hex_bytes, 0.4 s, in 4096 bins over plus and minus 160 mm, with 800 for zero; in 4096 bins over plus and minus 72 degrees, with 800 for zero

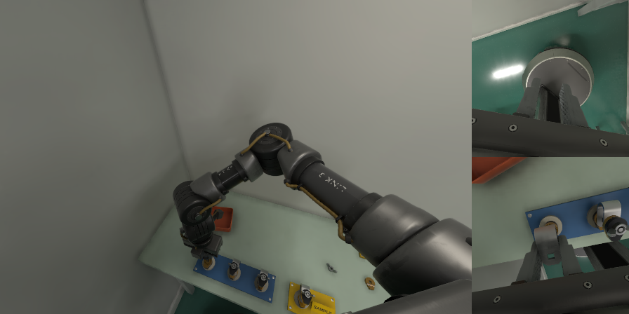R -101 647 227, -1 100 -1, 95 1 -32, 25. L -283 730 -1, 0 100 0, 74 0 67, 30. Base. Camera 748, 0 67 74, 100 0 0

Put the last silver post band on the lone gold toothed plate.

7FC8028A5802806800FEE800800800800800800BA7800800800
